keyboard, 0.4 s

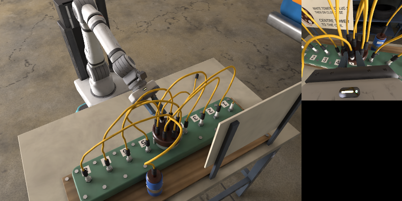R 14 681 522, 59 51 -63, -73 -1 -68, 24. Base. Camera 867, -2 76 65, 100 3 0

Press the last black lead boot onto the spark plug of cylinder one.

> a30 r13 w36 i8 e3 j4
